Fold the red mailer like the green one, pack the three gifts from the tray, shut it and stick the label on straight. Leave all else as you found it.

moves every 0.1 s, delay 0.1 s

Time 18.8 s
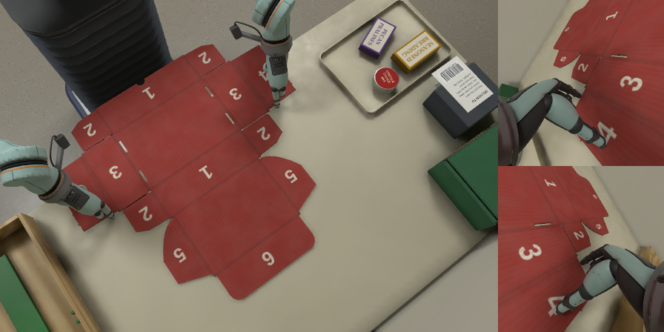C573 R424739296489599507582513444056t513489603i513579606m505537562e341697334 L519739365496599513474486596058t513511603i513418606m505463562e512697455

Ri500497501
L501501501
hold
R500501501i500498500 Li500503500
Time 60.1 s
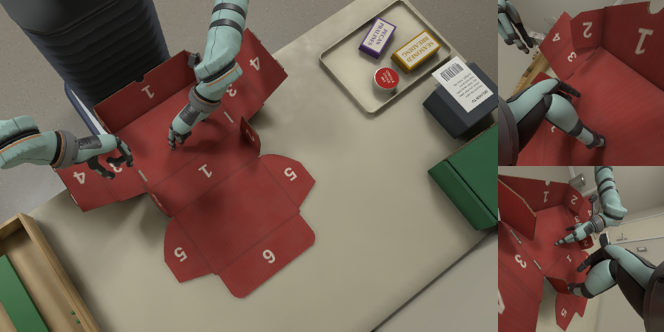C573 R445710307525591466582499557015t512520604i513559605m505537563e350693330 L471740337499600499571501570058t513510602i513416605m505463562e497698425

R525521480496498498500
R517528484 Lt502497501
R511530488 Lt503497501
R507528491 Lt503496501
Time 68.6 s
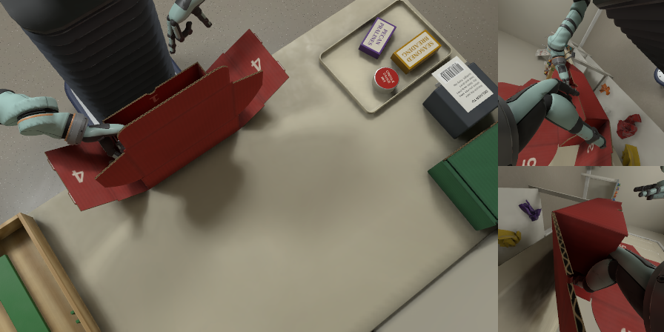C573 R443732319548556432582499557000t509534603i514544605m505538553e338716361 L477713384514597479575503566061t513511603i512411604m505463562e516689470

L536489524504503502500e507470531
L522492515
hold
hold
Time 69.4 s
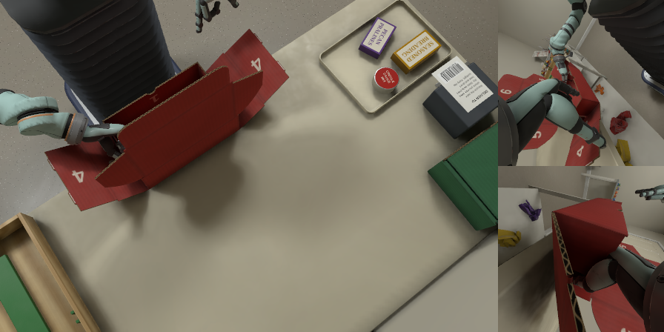C573 R443732319548556432582499557000t509534603i514544605m505538553e338716361 L489710393512598483577502563061t513511603i513412604m505463563e520676482

Li504498500m498465540
Lm499454533
Lm499461516
Lm500478502
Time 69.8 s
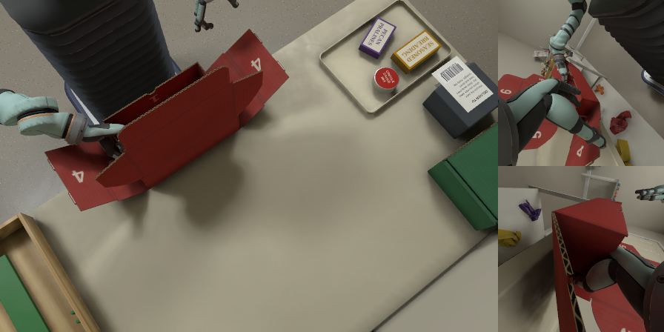C573 R443732319548556432582499557000t509534603i514544605m505538553e338716361 L489710393512598483577502563079t513511603i517411604m503428605e520676482

Li501500500m500488499
hold
L513501500500501501500t500495501i500508501m500508500
L535504500500502503500t500489501i500513501m500512500
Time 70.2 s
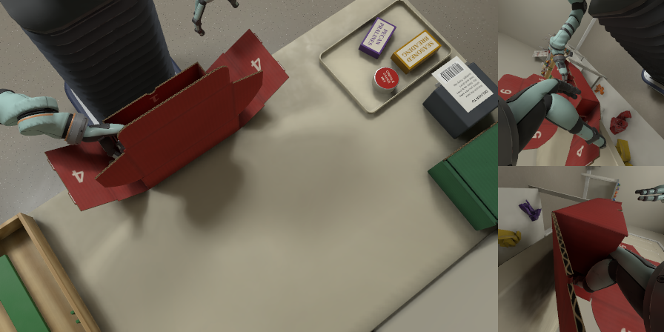C573 R443732319548556432582499557000t509534603i514544605m505538553e338716361 L490710392511598483578502563081t513511603i518411604m503412605e520676482

L550506501500503504500t500487501i500514501m500512500
L555506501500504504500t500487500i500512500m500510500
L554507501500504504500t500490500i500504500m500505500
L551507500500503504500t500495500i500504500m500505500
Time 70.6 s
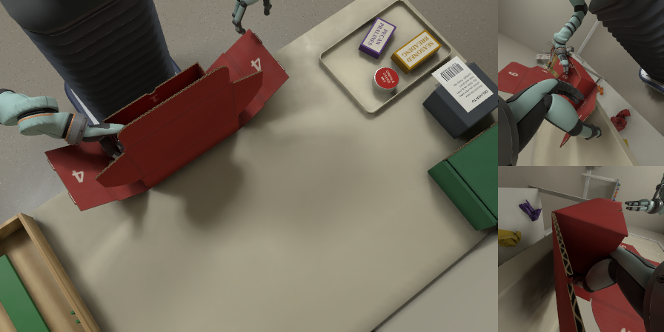C573 R443732319548556432582499557000t509534603i514544605m505538553e338716361 L511713393504598482580507559056t513496604i518428606m503427605e520675483

L542511494502502501500t500496500m500502500
L528519485504501496500t500490500i500507500m500504500
L512521480t500498500i500501500m500501500
L499515479500500500500t500501500
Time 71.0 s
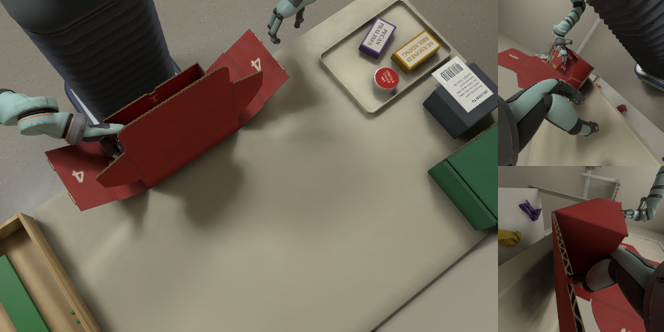C573 R443732319548556432582499557000t509534603i514544605m505538553e338716361 L527720389503599485582506557045t513488605i518432606m504431605e521677474

L490506481496500505500
L484497483492501510500
L481492485489503514500
L481490485489503515500m500499500
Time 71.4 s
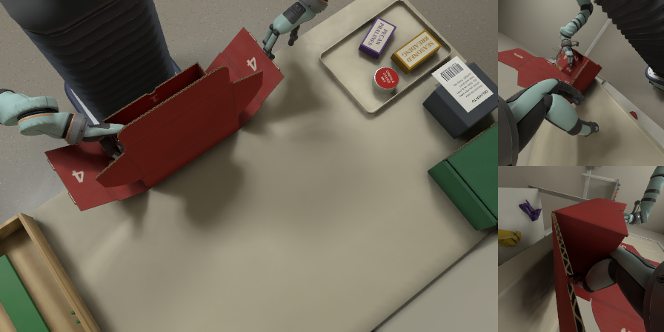C573 R443732319548556432582499557000t509534603i514544605m505538553e338716361 L522722381491597477581520554048t513491605i518431606m504431605e520683468

R499504500 L481490485489502515500
R499499500 L480490485489502514500m500499500
R498497500 L480490485490503513500m500499500
L479491485491502512500
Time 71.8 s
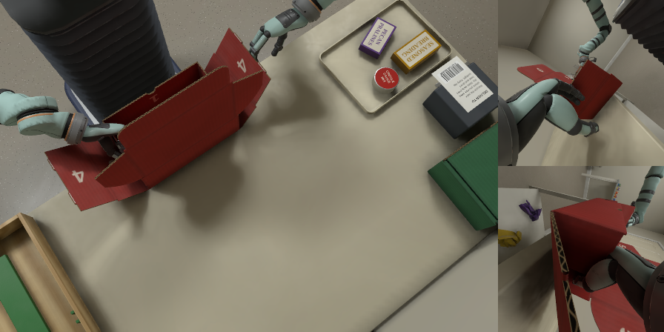C573 R443732319548556432582500557000t511534603i514544605m505538553e338716361 L513718373469587463576547546048t513491605i518431606m504430605e516689464

L476493484491502511500m500499500
R499499501 L475496483492502510500
L476500483493502510500
L476504483493501509500
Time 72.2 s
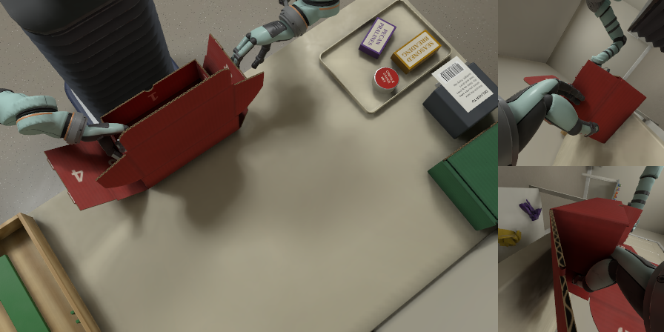C573 R443731319548556432582500557000t511534603i514544605m505538553e338716361 L503715366453576454568564537049t513491605i518431606m504430605e512696459

L476506483495501507500
L476506483496501505500
L477505484499500502500
L480505487502499497500
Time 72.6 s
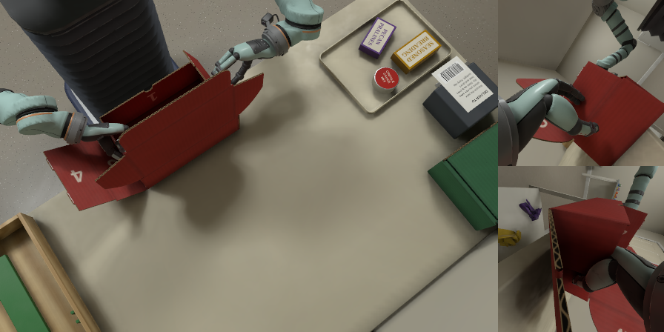C573 R443731319548556432582500557000t511534603i514544605m505538553e338716361 L492718358445567450561573531048t513491605i518431605m503430605e506702452

Rt503521490 L484505490506498491500i500498500
L489505494509498487500m500501500
L493504496511498485500
L494504497511497485500i500498500
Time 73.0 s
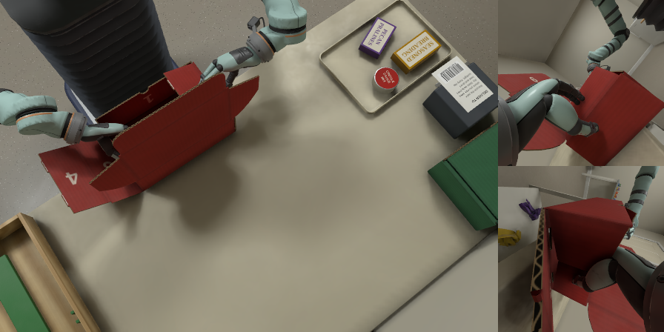C573 R443731319548556432582500557000t511534603i514544605m505538553e338716361 L487721355457579456570560539048t513491605i518431605m503430605e505702451

L495505499511497485500
L496505499511497484500
L497509499512497484500
L498515500512497485500
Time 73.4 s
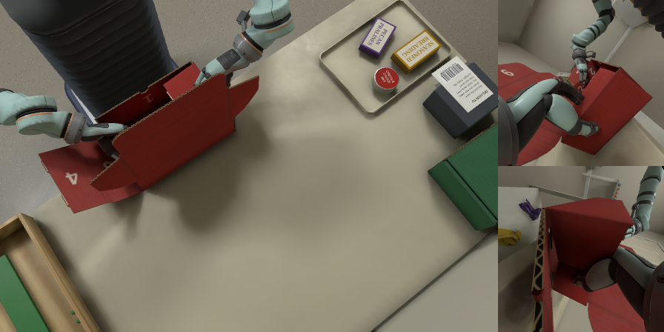C573 R443731319548556432582500557000t511534603i514544605m505538553e338716361 L486724354479593469579535550049t513491605i517429605m503430605e510696450

L498521501511498485500
L498525501511498484500
L499520501509498488500
L500508501504499494500i501502500
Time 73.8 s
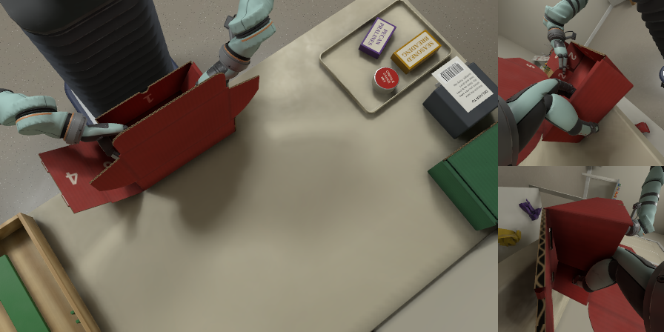C573 R443732319548556432582500557000t511534603i514544605m505538553e338716361 L486733355502599484582507557050t513491605i517428605m503430605e512692445

Rt502521490
L500499501i501503500
hold
L501500501501500501500t500495500i499500500m500500501
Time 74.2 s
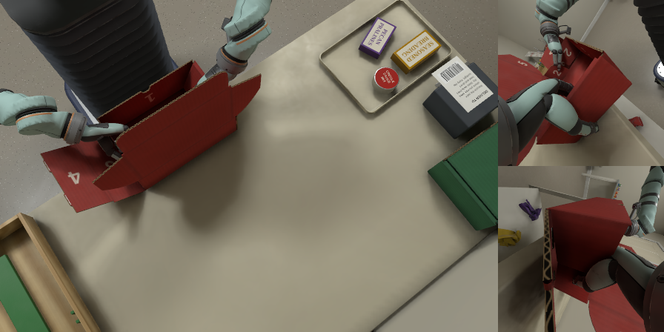C573 R443732319548556432582500557000t510534603i514544605m505538553e338716361 L486735355505599486582504557049t513491605i518429605m503430605e512692444

L502502501503500504500m500499500
L502503501503500505500
L502503502501500503500t500496500
L502503503499500502500t500496500
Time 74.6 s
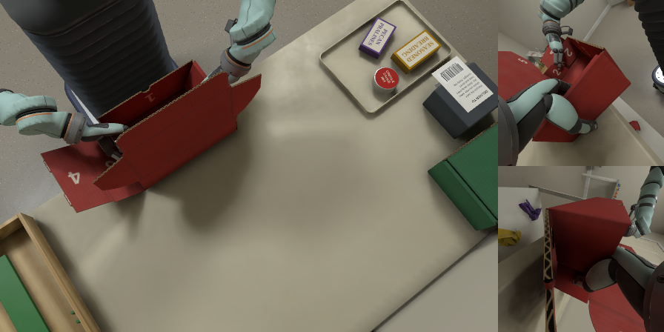C573 R443732319548556432582500557000t510534603i514544605m505538553e338716361 L486736355500599490582506557046t513487605i517428605m503429605e512692443

L502503503t500496500
L502502502t500496500
L502501502
L502500503t500497500
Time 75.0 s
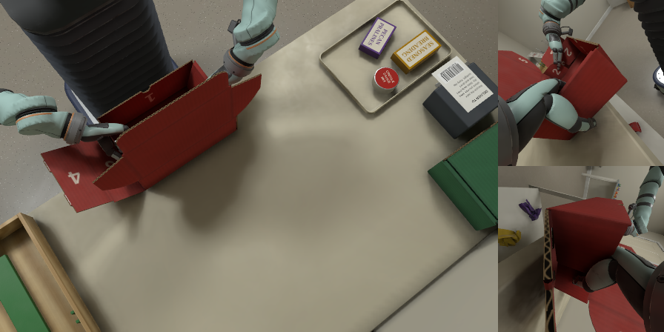C573 R443732319548556432582500557000t510534603i514544605m505538553e338716361 L487737356499599489582508557042t513483605i517428605m503428605e512693444

L502500503t500497500
L502499502t499497500
L502499502499500501500t499497500
L502499502t500497500
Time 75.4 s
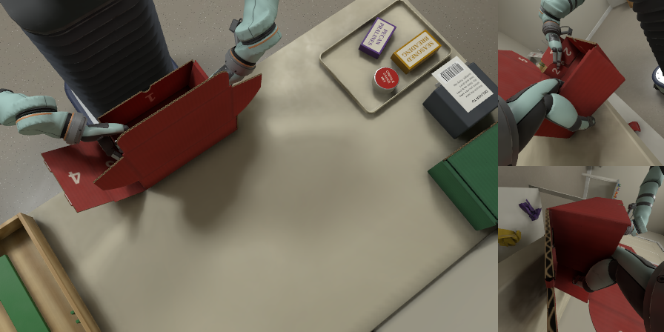C573 R443732319548556432582500557000t510534603i514544605m505538553e338716361 L488737356498599488582508557039t513479605i517428605m503428605e512693445

L501499502499501501500t500496500
L500499501499501502500
L500499501498500502500t500497500
Lt500497500
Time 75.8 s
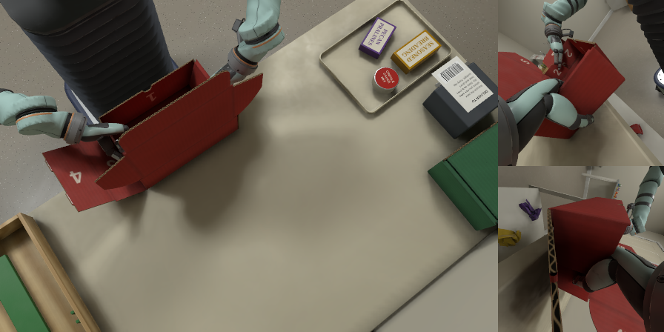C573 R443732319548556432582500557000t510534603i514544605m505538553e338716361 L489737357496599487582511556035t513476605i517428605m503428605e512693446

hold
Rt501521491i504477488 Lt500497500
Lt500497500
Lt500497500
L500499501500500501500t500497500
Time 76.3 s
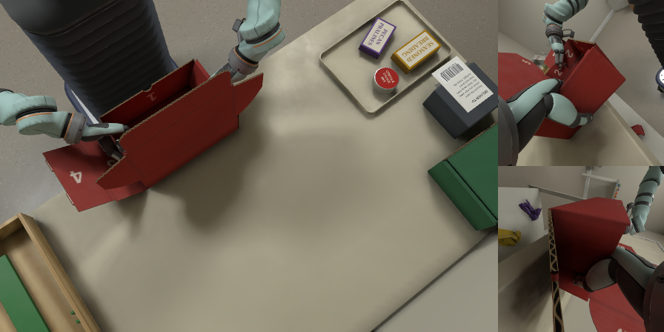C573 R443731319548556432582500557000t510534603i514543605m505538552e338716361 L489737357495599486582512557032t513472605i517428605m503428605e512694446

L500499501498500503500t500496500
Lt500498500
L500498501499500501500t500492497i500507500m500504500
L500498500t502482492i500514499m500507499
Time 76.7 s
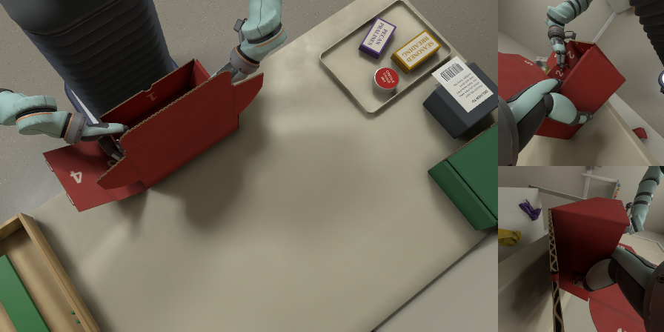C573 R443731319548556432582500557000t509534604i514543605m505538552e338716361 L489737357493598484581515556030t513470605i517428605m503428605e511694447

Lt503475487i500520497m500511498
hold
Lt503476488i500517497m500508499
hold
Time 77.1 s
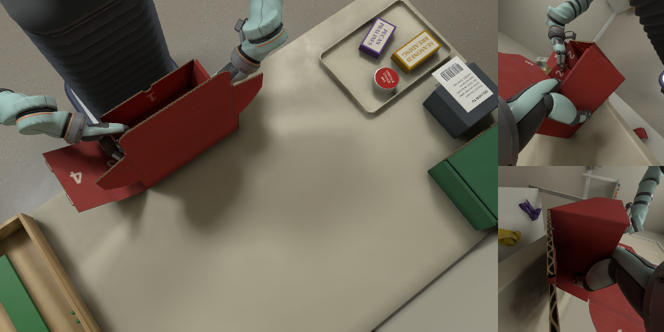C573 R443731319548556432582500557000t509534604i514543605m505538552e338716361 L489737357492598484581516556020t513466603i518434605m503433605e511694447

hold
Rt502522489i504478488 Li499514497
hold
hold
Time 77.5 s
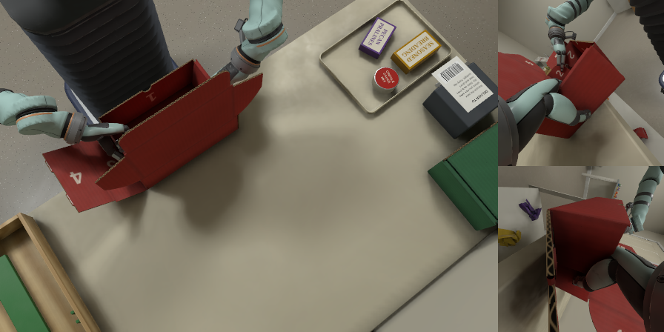C573 R443731319548556432582500557000t509534604i514543605m505538552e338716361 L489737357492598484581515556018t513466603i518436605m503435605e511694447

hold
hold
hold
L498499499499501502500t502481491i500510498m500503499
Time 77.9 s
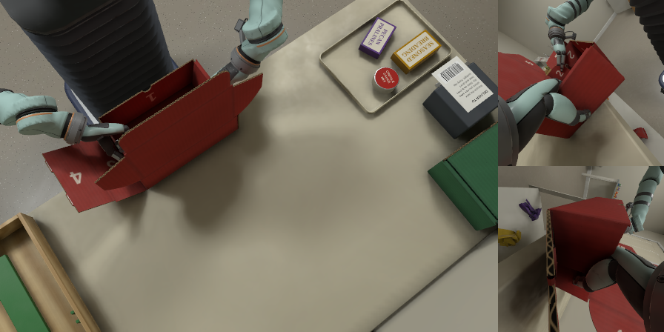C573 R443732319548556432582500557000t509534603i514543605m505538552e338716361 L489737357492598484581515556018t513466603i517436605m503435605e511694447

L496499499498501503500t501484493i500508499m500502499
L496500499497500503500t501486494i500507499m500501499
L497502499t501487495i500506499m500501500
L497505499t501488495i500505499
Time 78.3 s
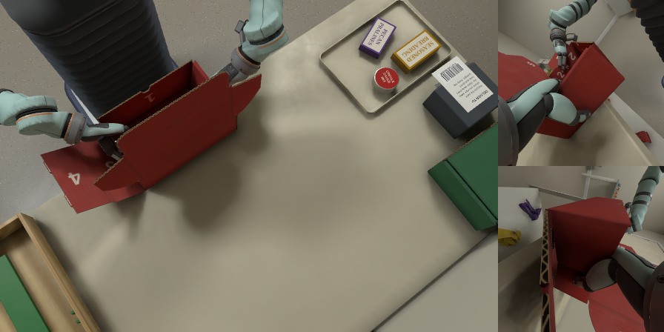C573 R443732319548556432582500557000t509534603i514543605m505538552e338716361 L488738356489598482581519555019t513466604i518436605m503435604e510696447

L498508499501500499500m501500500
L498510500502500497500t501488496i500504500
L498512500504500495500t501487495i500505499m500501499
L498513499505500494500t501486494i500507499
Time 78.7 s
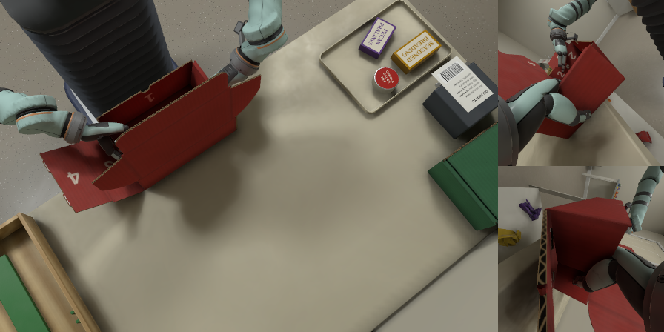C573 R443731319548556432582500557000t510534603i514543605m505538552e338716361 L488738356490598482581518556019t513467604i518436605m504435605e510695446

L497514499504499494500t502485494m500503500
L497514499504499494500i500509499m500503500
L498515499505500494500t502484493i499510499m500504500
Lt502483493i499512499m500505500
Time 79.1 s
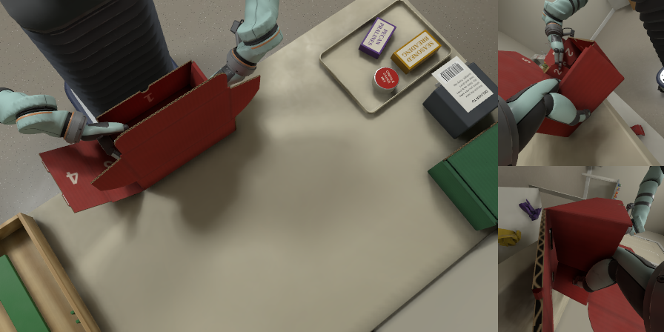C573 R443731320548556432582500557000t510534603i514543605m505538552e338716361 L488738356496599486581511557019t513465603i518434605m504433605e511694445

Lt502484493
Lm500505499
hold
Lt502483492i500513498m500506499
L499515500503499495500t503478489i500516497m500507499
L499515501504499494500
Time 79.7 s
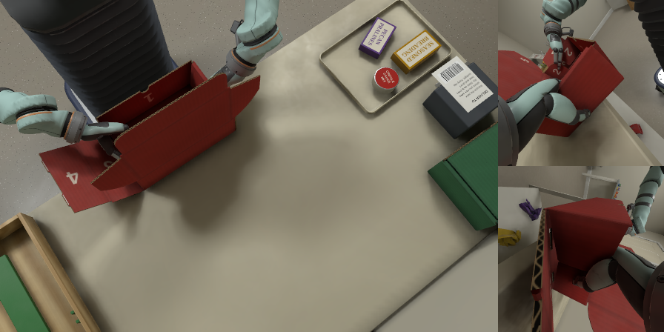C573 R443731320548556432582500557000t510534603i514543605m505538552e338716361 L488738356496599487582510557018t513465603i517434605m504434605e511693444

L500514501t503477488i500517496m500508498
L501512501
L501508502503500496500
L501505502502500497500
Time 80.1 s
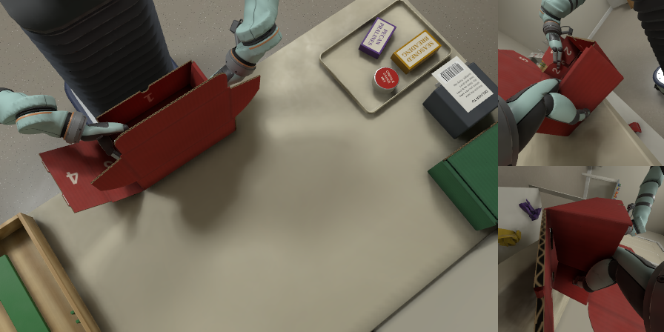C573 R443731319548556432582500557000t510534603i514543605m505538552e338716361 L488738356498599488582508557018t513463603i518434605m504433605e512693444

L501502502500500499500
L501499502499500500500
L501498501500500500500
L500498501500500500500
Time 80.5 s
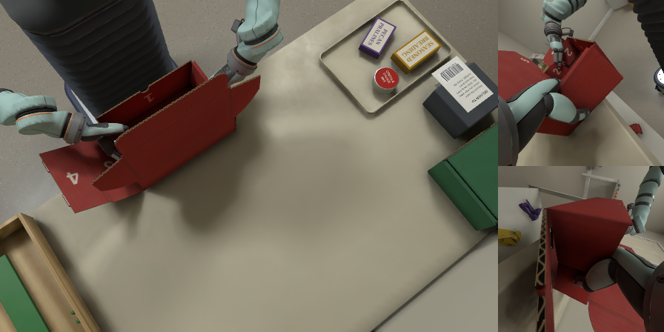C573 R443731319548556432582500557000t510534603i514544605m505538552e338716361 L488738357496599487582510557016t513463603i518435605m504434604e512693445

L500498501499500500500
L500498501499500501500
Lt503477488i499515497m500507499
L500499501499500500500
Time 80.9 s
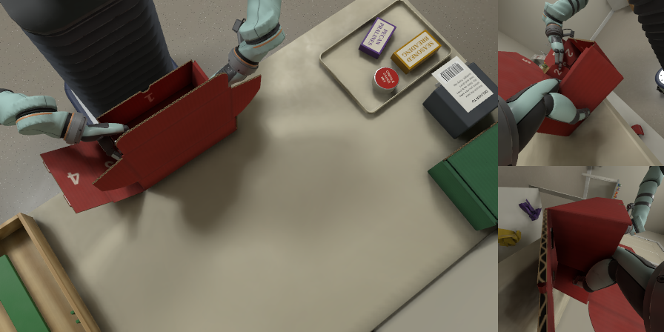C573 R443731319548556432582500557000t510534603i514544605m505538552e338716361 L489737357495599486581512557015t513463603i518436605m504436604e512693446

hold
hold
hold
hold
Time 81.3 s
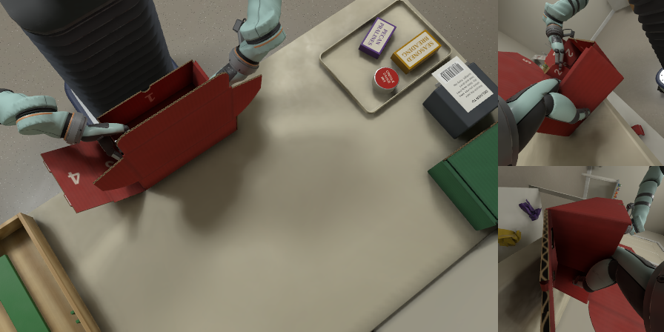C573 R443731319548556432582500557000t510534603i514544605m505538552e338716361 L489738357495599486581512557014t513463603i518437605m504437605e512694446

L499498501
L498498501
hold
L499498501
Lt503476486
hold
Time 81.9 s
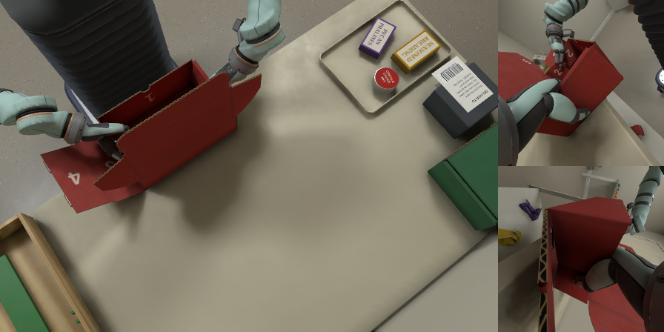C573 R443731319548556432582500557000t510534603i514544605m505538552e338716361 L489737357495599486581512557013t513463603i518438605m504437605e512694446

L499498501499501501500
L500498501498501502500
L500498501497500503500
L499498501498500502500
Rt501521490
